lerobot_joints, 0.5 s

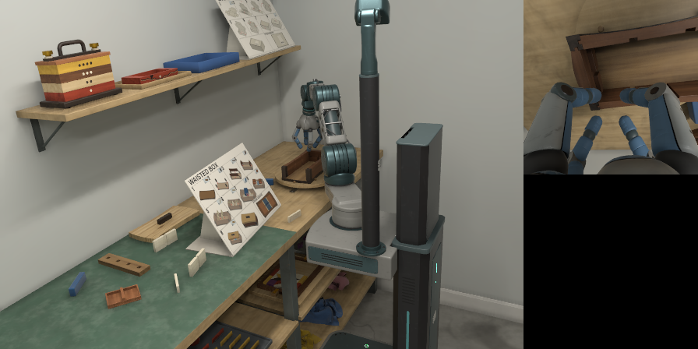R joints 53 1 36 68 -10 67 -81, 479 -533 135, 15 -10 -98, 81 58 7, 47, tips 0 -33 157, 33 0 157, 0 33 157, -33 0 158. Torso joints 577. Base. Camera -485 1410 817, 50 -79 -35, -86 -51 -9
{"j1.pos": 53.4, "j2.pos": 1.3, "j3.pos": 35.5, "j4.pos": 67.5, "j5.pos": -10.0, "j6.pos": 67.1, "j7.pos": -80.8, "grip.pos": 29, "thumb_x.pos": 0.0, "thumb_y.pos": -33.1, "thumb_z.pos": 157.0, "index_x.pos": 32.7, "index_y.pos": 0.0, "index_z.pos": 156.9, "middle_x.pos": 0.0, "middle_y.pos": 32.5, "middle_z.pos": 156.9, "ring_x.pos": -33.4, "ring_y.pos": 0.0, "ring_z.pos": 157.6, "t1.pos": 577.4, "forward.pos": 0.0, "left.pos": 0.0, "turn_left.pos": 0.0}

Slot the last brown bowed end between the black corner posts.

{"j1.pos": 41.5, "j2.pos": -0.8, "j3.pos": 34.7, "j4.pos": 67.8, "j5.pos": -4.4, "j6.pos": 69.6, "j7.pos": -51.2, "grip.pos": 30, "thumb_x.pos": 0.0, "thumb_y.pos": -33.6, "thumb_z.pos": 157.8, "index_x.pos": 33.3, "index_y.pos": 0.0, "index_z.pos": 157.0, "middle_x.pos": 0.0, "middle_y.pos": 33.6, "middle_z.pos": 157.7, "ring_x.pos": -33.2, "ring_y.pos": 0.0, "ring_z.pos": 157.5, "t1.pos": 577.4, "forward.pos": 0.0, "left.pos": 0.0, "turn_left.pos": 0.0}
